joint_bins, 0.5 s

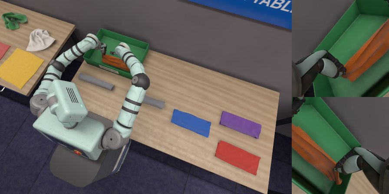R joints 126 35 -111 73 122 -67 80, 631 -33 118, -25 0 -97, 97 0 -25, 0, tips 13 32 105, 14 44 106, 4 42 106. L joints 76 42 -36 84 91 -118 82, 633 162 97, -23 0 -97, -97 1 23, 0, tips 9 -33 104, 16 -34 102, 3 -44 106. Torso joints 156. Base. Camera 85 -398 1122, 32 13 -94, 38 -93 0

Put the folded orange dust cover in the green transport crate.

104 107 140 72 144 115 95 0 128 128 128 128 128 128 128 128 128 135 113 126 88 118 139 102 0 128 128 128 128 128 128 128 128 128 128 128 128 128
